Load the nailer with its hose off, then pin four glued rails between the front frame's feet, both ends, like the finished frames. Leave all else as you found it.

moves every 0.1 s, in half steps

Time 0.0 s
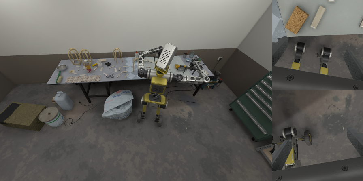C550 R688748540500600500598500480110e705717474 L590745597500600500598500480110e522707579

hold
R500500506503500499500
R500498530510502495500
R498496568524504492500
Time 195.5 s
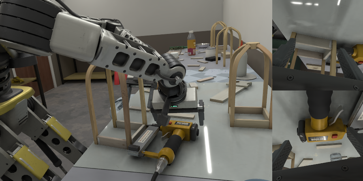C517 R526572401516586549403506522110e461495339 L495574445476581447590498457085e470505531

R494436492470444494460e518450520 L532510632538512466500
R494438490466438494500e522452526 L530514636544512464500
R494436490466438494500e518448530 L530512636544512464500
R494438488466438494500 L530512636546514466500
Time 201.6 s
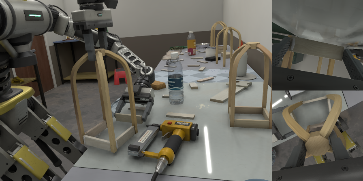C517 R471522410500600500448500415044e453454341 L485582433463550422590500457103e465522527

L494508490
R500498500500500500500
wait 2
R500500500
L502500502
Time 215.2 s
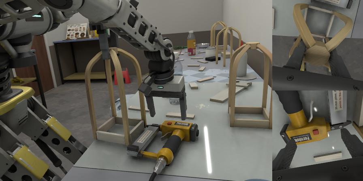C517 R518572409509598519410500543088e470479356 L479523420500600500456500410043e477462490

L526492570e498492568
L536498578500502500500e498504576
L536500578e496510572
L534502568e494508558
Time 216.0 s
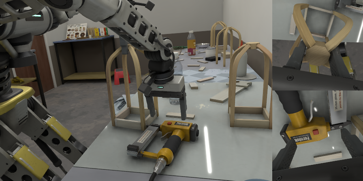C517 R518572409509598519410500543088e470479356 L492525442500600500456500410043e476464512

L510504496
L506508496
L502512498
L502516498
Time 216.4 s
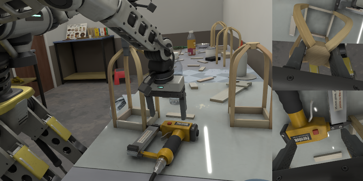C517 R518572409509598519410500543088e470479356 L493526441500600500456500410043e476464511

L502520498
L502522498
hold
hold
R508504490510498494522
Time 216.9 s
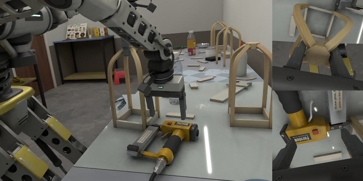C517 R518572409510598520410500543088e470479356 L493526441500600500456500410043e476465511

R516508480522494490500
R524510470530490486500
R528510468534490482500
R526516468534492482500
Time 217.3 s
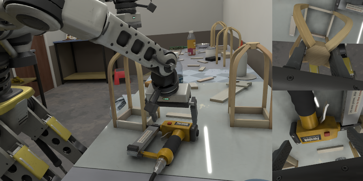C517 R523574403518589541407502537110e465487343 L493526441500600500455500410043e476465511

R522524470528492484500
R512532482516496490500
R504540494506498496500
R502540500
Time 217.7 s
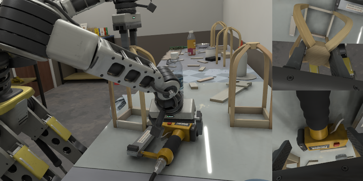C517 R525581400522583551406504535110e460499338 L493526441500600500455500410043e476465511

R500538500
R500522504
R502510506500500500481
R502502504500498500500
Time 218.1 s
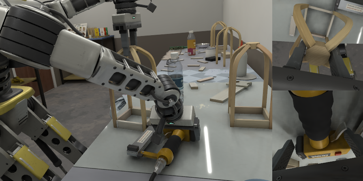C517 R525585401523583551406504535091e460502340 L493526441500600500455500410043e476465511

R500502500500496500480
R498502502
R494502504500496502500
hold
hold
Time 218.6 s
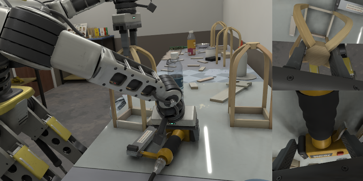C517 R525585400522583551406504534086e460502340 L493526441500600500455500411043e476465511

R496502506500500500490
R496502506500502500510
R496502506502504502505
hold
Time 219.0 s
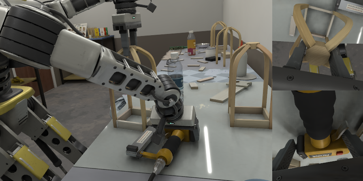C517 R525585401523583551407504536091e460502340 L493526441500600500455500411043e476465511

hold
R500498502500500500520
R500478500e500476494 L500514500
R500454500498500502500 L500506500
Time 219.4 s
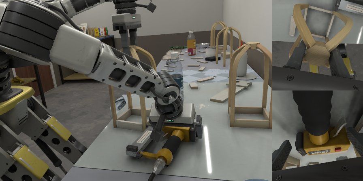C517 R525581401523583551407504536110e460500339 L493526441500600500455500411043e476465511

R494448506490502506500 L496496504
R484456518480504512500 L494488508
R476470528470508518500 L490478516
R472484532464512520478 L486476518
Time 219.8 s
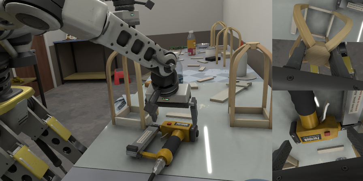C517 R521573405516592535408501540110e464487343 L491523443500600500456500410043e475463513

R474492530466512518500 L490486514
R480494522472510514500e526458562
R490496512484506508500
hold
